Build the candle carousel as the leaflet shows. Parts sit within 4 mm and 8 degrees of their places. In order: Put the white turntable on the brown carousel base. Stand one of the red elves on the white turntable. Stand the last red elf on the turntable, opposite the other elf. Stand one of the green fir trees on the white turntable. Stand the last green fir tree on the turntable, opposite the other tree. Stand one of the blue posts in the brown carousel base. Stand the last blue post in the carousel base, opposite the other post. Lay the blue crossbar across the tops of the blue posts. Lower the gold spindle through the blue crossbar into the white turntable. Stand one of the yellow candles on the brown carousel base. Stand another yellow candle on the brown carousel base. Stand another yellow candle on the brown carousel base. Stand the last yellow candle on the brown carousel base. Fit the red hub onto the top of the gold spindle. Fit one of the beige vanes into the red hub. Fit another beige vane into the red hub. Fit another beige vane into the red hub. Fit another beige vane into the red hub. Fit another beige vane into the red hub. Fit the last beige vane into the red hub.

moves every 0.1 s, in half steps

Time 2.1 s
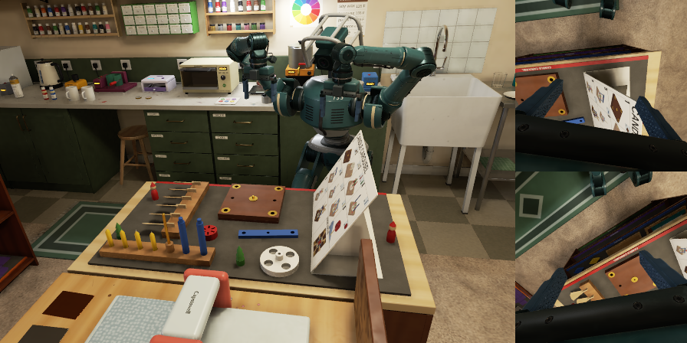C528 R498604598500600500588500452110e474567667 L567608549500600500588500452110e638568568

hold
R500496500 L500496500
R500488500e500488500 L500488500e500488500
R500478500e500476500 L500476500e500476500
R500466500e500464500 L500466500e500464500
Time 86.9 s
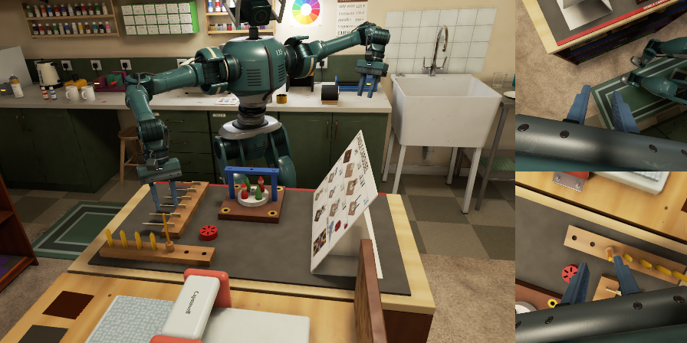C528 R430638461510597476407501463037e398574544 L599603591478595478429500571032e620558678

R480498477498506501500
R490500490
hold
hold
hold
R502518499500502500486
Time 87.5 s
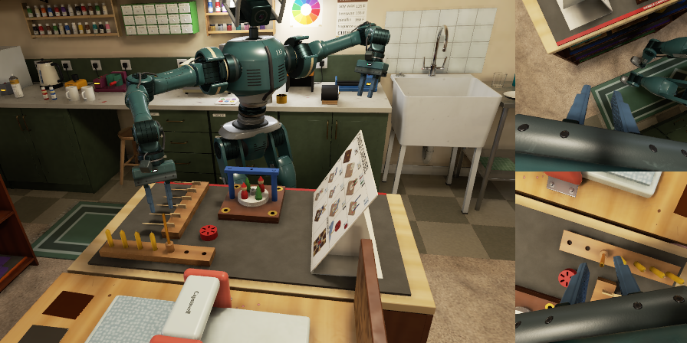C528 R428638459509596475407500465037e400574543 L599603591478595478429500571032e620558678

R502536499
R500550500500500500500
R500550500
R498540501
R500526500
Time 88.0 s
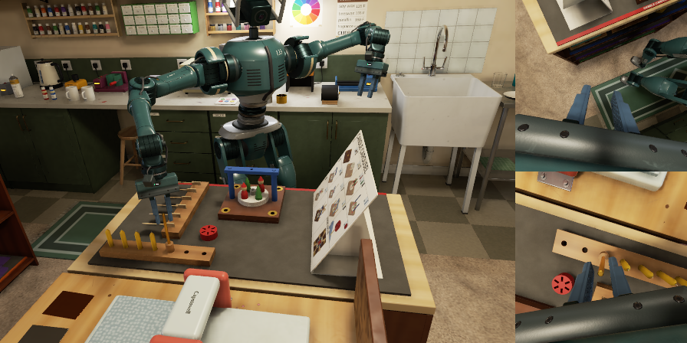C528 R429649459509596475406500465023e401577542 L599603591478595478429500571032e620558678

R500512500
hold
hold
R500500500500500500476
hold
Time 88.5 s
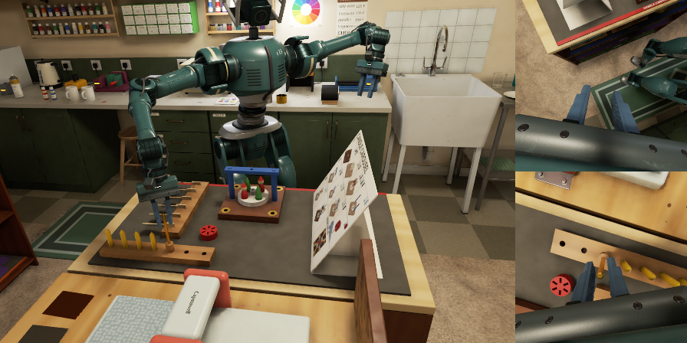C528 R429651459510596475406500465015e402577542 L599603591478595478429500571032e620558678

hold
hold
hold
hold
R500498500
R500484500
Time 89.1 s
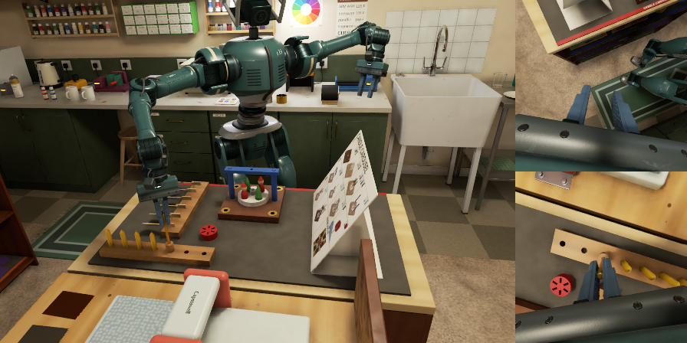C528 R429650459509596475406500465007e402577542 L599603591478595478429500571032e620558678

R500464500
R500438500
R504420505500498500500
R521418524500490500500
R544428547500482500500
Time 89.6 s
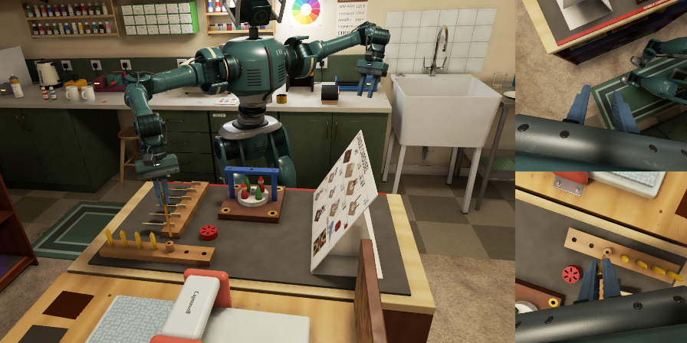C528 R431633462511596475408500461006e398573545 L599603591478595478429500571032e620558678

R560448565500474500500
R570462575500468500500
R574472580500466500500
R574474580503464500500
R572474578503462500500e493494508
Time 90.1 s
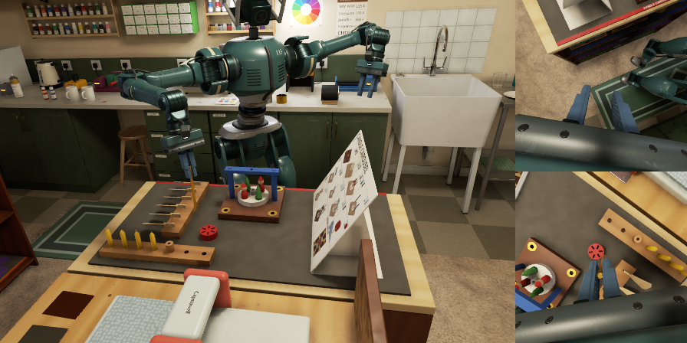C528 R449623482516596479424499436006e391572551 L599603591478595478429500571032e620558678

R572474578502462499500e496490505
R570476575502462499500
R569476573500462500500
R570474575500462500500
R571472576502462499500
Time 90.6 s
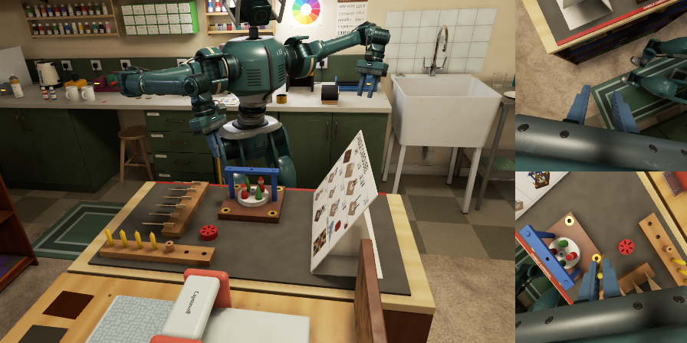C528 R468616502522596485450499414006e392570551 L599603591478595478429500571032e620558678

R571472579502462499500
R574472580500464500500
R572474578500468500500e530476477
R567476574500472500500e533472477
R556490563500476500500
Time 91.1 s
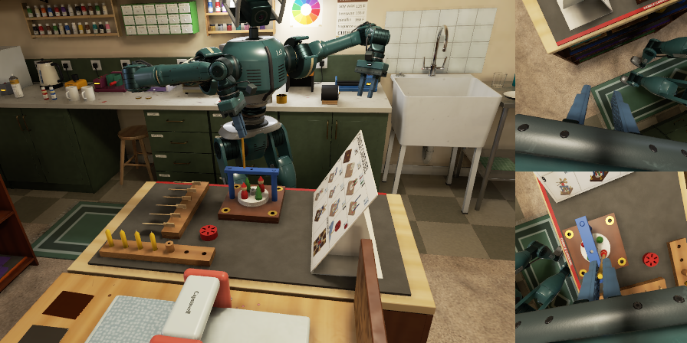C528 R486610523525596492477498403006e398565545 L599603591478595478429500571032e620558678

R542508548502484499500
R525520526502490499500
R510522510
R501514502
hold
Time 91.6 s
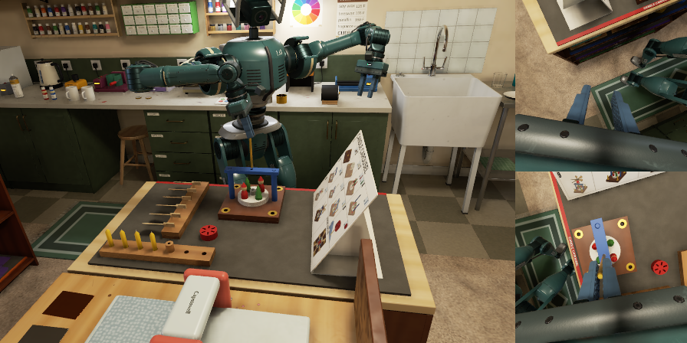C528 R490614528526596494484499401006e402565543 L599603591478595478429500571032e620558678

hold
hold
R499504498
R499506498
R498510501
R498510501
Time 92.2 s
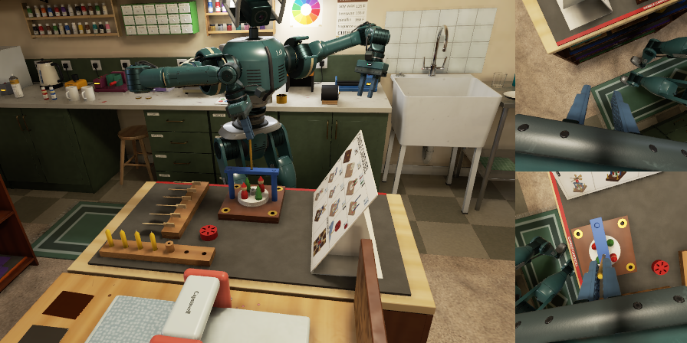C528 R490615528526596494484499401006e401566543 L599603591478595478429500571032e620558678

R500510500
R502508499
hold
hold
hold
R500516500
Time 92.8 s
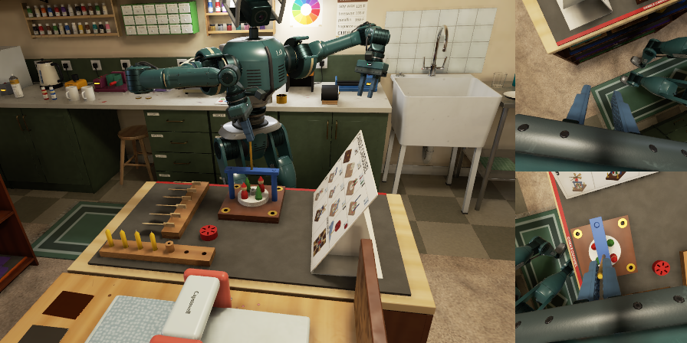C528 R490616527526596494483499401006e401566543 L599603591478595478429500571032e620558678

R500532500
R500552500
R499560498
R499560498
R499554498
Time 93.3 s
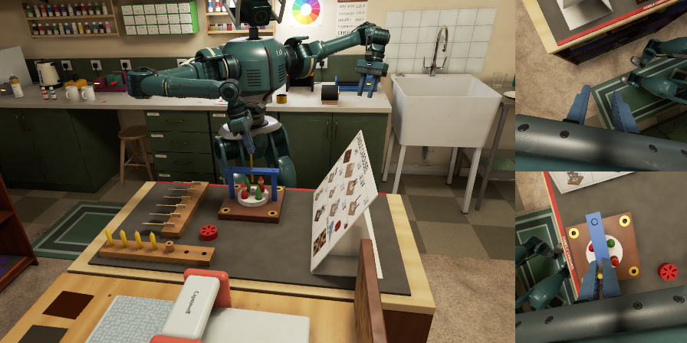C528 R490629527526596495484499401006e401570542 L599603591478595478429500571032e620558678

R500540500
R500526500e508500497
R500516500501500502500
R500512500
R500510500
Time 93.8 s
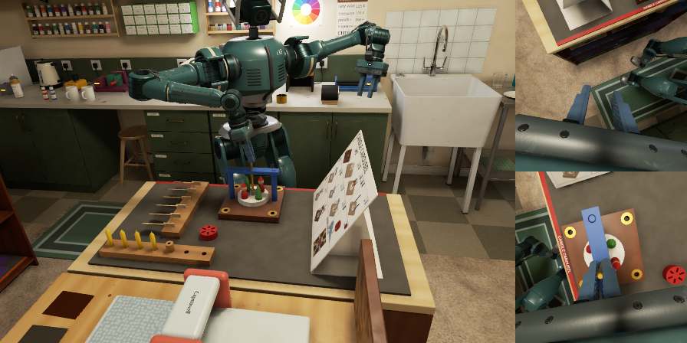C528 R490636527526597495483499401006e402571541 L599603591478595478429500571032e620558678

R500508500
hold
hold
hold
R500510500
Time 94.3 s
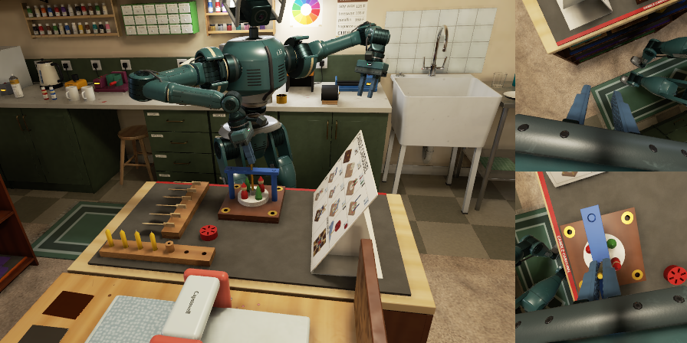C528 R490637527526597495483499401006e403571541 L599603591478595478429500571032e620558678

R500520500
R500526500
R500524500
R500514500
hold
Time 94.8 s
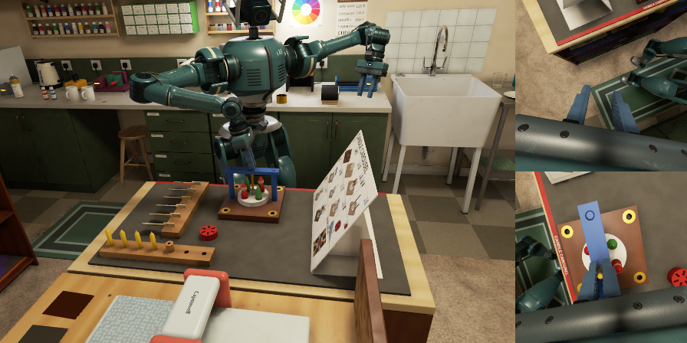C528 R490642527526597495483499401007e403573541 L599603592478595477429500571032e620558678

hold
R500504500500500500521
hold
hold
hold
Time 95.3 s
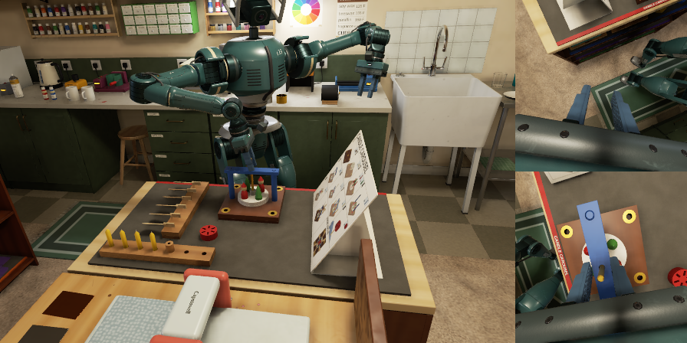C528 R490643527526597495483499401028e403573541 L599603591478595478429500571032e620558678

hold
hold
R500492500
R500482500
R500466500
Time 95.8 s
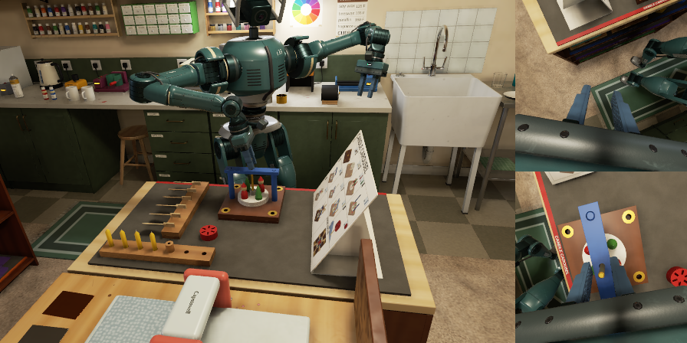C528 R490640527526597495483499401028e403573541 L599603591478595478429500571032e620558678

R500448500
R485448487500504500500
R458462462500510500500
R435486441500516500500
R423512433500520500500
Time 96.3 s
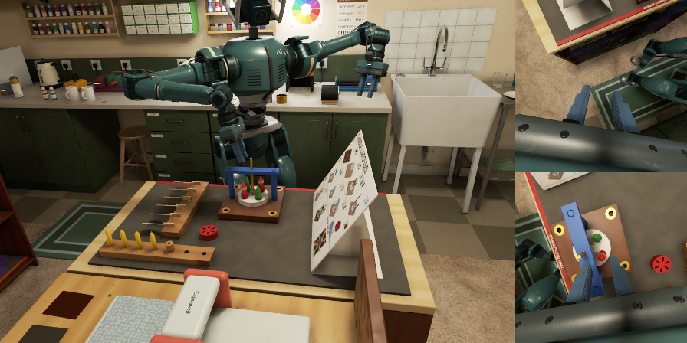C528 R481631519525596493476499403028e397572546 L598603591478595478429500571032e620558678

R418528429500524500500
R417532428500526500500
R418532426500528500500
R418532426500528500500
R416532426500530500500
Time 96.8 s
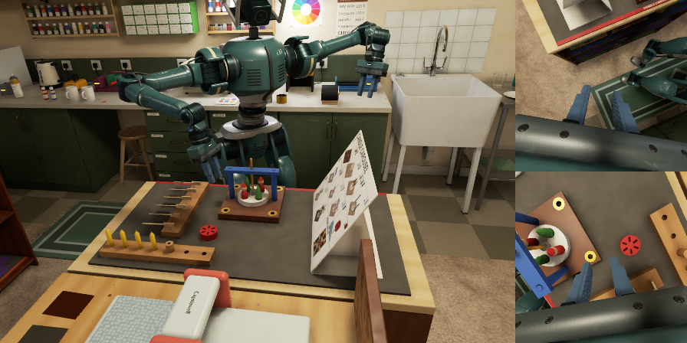C528 R459639499524596487453500412028e389575553 L599603591478595477429500571032e620558678

R420532428500530500500
R417532428498530501500
R420532428498528501500e504498495 Le500502500
R420530428500528500500e510496490
R418528426500528500500
